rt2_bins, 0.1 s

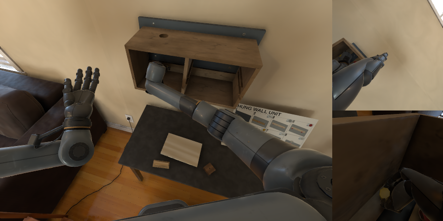R 792 -109 406, 63 -71 -30, 62 70 -37, 15, tips 17 24 123, 25 67 125, 6 45 63, -14 43 56. L 476 203 652, 44 -3 90, -90 6 44, 28, tips 58 -103 74, 33 -143 97, 6 -153 101, -22 -144 97. Base. Head -9 52. Camera 124 -11 870, 61 -9 -78, -15 -99 0

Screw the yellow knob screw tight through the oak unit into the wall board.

0 128 128 128 130 127 128 254 128 128 128 128 128 128 128 128 128 128 128 128 128 128 128 128 128 128 180 128 128 128 128 128 128 128 128 128 128 128 128 128 128 128 128 128
